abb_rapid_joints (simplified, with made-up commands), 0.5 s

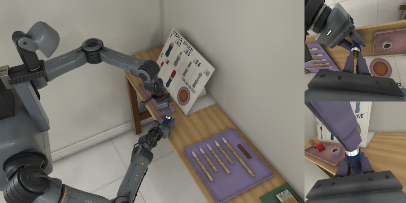R joints 42 16 -71 80 8 -21 -133, 643 99 37, 77 59 -26, 61 -79 0, 33. L joints 92 20 -96 75 -72 -8 130, 635 93 104, 30 -7 -95, 25 97 0, 13. Torso joints 315. Base. Camera 299 -761 1160, 20 66 -73, 94 -34 -6
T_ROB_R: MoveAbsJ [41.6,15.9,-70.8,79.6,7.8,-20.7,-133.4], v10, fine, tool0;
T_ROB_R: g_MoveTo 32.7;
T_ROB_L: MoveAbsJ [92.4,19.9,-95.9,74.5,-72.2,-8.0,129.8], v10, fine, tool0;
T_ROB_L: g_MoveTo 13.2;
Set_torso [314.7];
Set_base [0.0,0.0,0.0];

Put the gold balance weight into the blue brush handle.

T_ROB_R: MoveAbsJ [41.6,15.9,-70.8,79.5,7.7,-20.7,-133.3], v10, fine, tool0;
T_ROB_R: g_MoveTo 0.0;
T_ROB_L: MoveAbsJ [92.3,19.9,-95.9,74.5,-72.1,-8.2,129.8], v10, fine, tool0;
T_ROB_L: g_MoveTo 30.2;
Set_base [0.0,-0.1,0.0];
